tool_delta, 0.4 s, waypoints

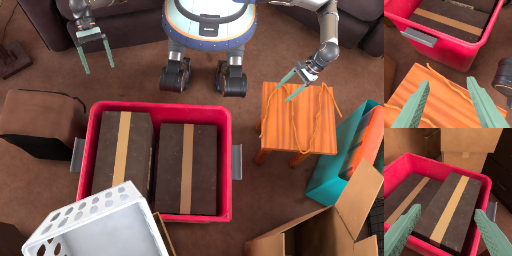R -316 1111 662, 27 55 -79, -95 2 -30, 80. L 383 1208 615, -52 79 -31, -48 2 87, 55. Camera 1809, 2 93 36, 100 -2 0

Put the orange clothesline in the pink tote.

R500500500 L427489503523489466495
